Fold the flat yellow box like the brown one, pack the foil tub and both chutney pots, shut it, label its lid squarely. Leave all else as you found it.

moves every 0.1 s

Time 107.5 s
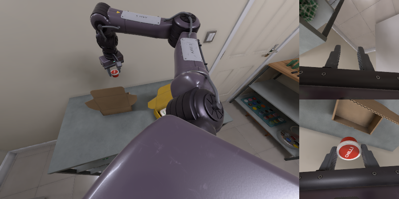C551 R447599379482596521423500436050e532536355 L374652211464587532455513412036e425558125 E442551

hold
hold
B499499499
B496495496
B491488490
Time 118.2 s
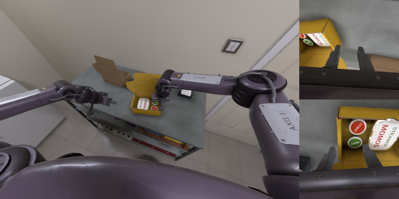C553 R519652357495595531400498493051e578557299 L439643351533585541412512545036e375558265 E509553

R518484498503481503500 L509487513503516500490
R518484497504481502500 L509486513503516500500
R518484497504482502500e528488487 L508487513502516501500
R518485497503482503500e527487485 L509487512502516501500
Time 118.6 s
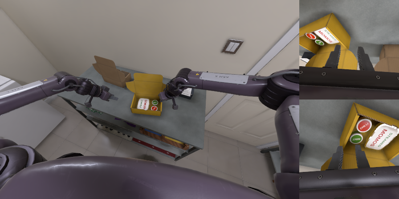C553 R526646357483593533407495465026e592552294 L443639357542584535426510566035e376559270 E509553

R519485497503481503500 L509487513503516500500
R519485496503481503500 L508488513502516500500
R519484496504482503500 L508488514502516500500
R519485496504482503500 L509490514502516500500
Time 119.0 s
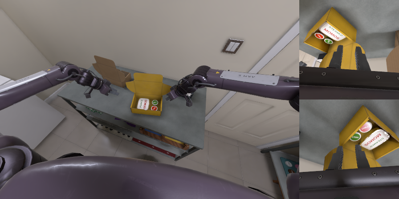C553 R534639356470590531420494440026e604547286 L446633364550583526444507583026e379560277 E509553

R519485497504481502500 L509491515503516500500
R518484500504481502500 L508493515503516501500
R517485503503481503500e506492493 L508494515502516501500
R513487510503481503500e499493500 L508495516502516500500
